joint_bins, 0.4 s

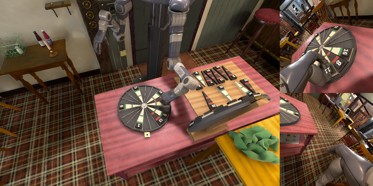R joints 91 21 -70 142 31 -107 4, 335 -266 184, 0 0 -100, 100 0 0, 96, tips 15 -12 123, 21 106 124, 4 106 125, -13 107 122, -28 104 102. L joints 33 31 4 76 34 -106 -81, 468 361 51, -3 3 -100, -57 82 4, 21, tips 15 -28 124, 23 -63 126, 7 -63 125, -10 -42 56, -22 -42 51. Torso joints 601. Base. Camera 994 475 887, -49 -31 -82, -50 86 -3

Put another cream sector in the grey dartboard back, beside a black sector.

128 128 128 128 128 128 128 255 128 128 128 128 128 128 128 128 128 128 128 128 128 128 128 131 126 131 123 134 131 121 16 128 128 128 128 128 128 128 128 128 128 128 128 128 128 128 128 128 128 128
